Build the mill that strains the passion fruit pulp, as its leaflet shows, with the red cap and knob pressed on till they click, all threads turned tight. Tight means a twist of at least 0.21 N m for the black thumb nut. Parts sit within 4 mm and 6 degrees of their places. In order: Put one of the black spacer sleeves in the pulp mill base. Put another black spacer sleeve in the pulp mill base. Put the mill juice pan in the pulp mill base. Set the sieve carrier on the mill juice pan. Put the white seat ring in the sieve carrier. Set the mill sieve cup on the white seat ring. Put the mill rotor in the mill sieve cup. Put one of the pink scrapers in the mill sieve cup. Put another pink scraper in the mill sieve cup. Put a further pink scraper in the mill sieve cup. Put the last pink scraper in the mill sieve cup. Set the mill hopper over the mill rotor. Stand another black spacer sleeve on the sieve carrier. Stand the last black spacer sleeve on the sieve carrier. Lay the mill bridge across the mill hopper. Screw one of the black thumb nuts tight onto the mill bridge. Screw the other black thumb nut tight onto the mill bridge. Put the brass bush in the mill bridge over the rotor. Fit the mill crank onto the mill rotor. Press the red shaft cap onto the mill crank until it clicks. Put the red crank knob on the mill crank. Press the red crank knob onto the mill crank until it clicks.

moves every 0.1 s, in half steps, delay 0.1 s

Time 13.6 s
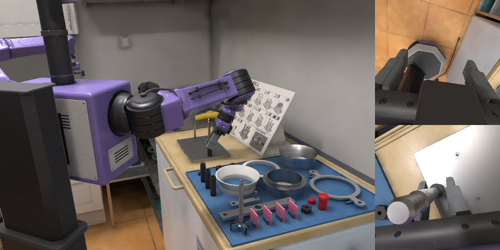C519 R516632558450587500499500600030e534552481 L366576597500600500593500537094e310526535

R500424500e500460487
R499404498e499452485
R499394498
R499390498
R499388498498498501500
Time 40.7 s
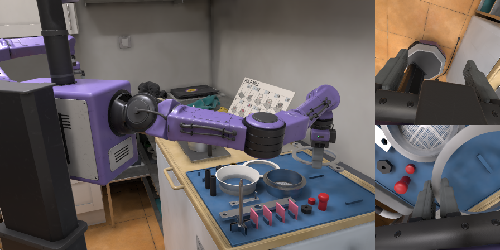C519 R597618481501600500532500595014e540568419 L366576597499600500593500537094e310526535

R401448593
R398452597
R398458597
R395462595
R395464595e506432555
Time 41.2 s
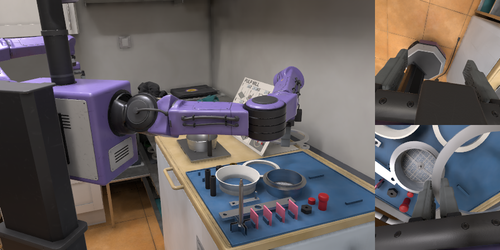C519 R576607500501600499532501595014e542558424 L366576597499600500593500537094e310526535

R394466598503502501500e503434564
R395470600e499434572
R393474600
R393476600
R392476598
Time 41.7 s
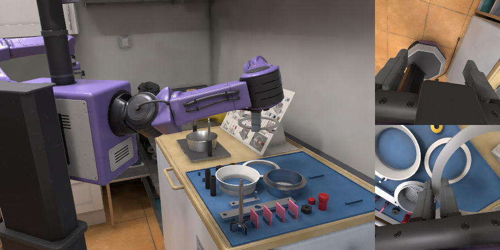C519 R555601520501600499533501594014e542543438 L366576597499600500593500537094e310526535

R393478600
R393480600
R393484600
R391486601
R391490601
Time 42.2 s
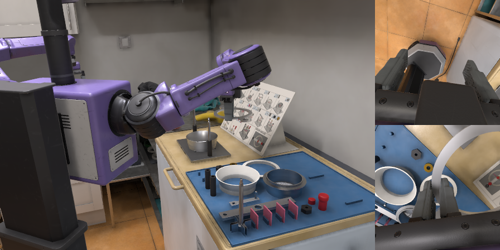C519 R534596541501600499533501594014e538533458 L366576597499600500593500537094e310526535

R391492601
R396498597
R402502591
R420510574
R440512552
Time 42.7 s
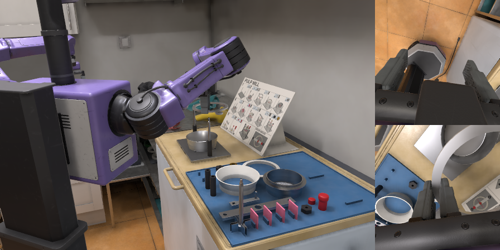C519 R512595561501600499533501594014e528529479 L366576597500600500593500537094e310526535

R464512531
hold
hold
hold
hold
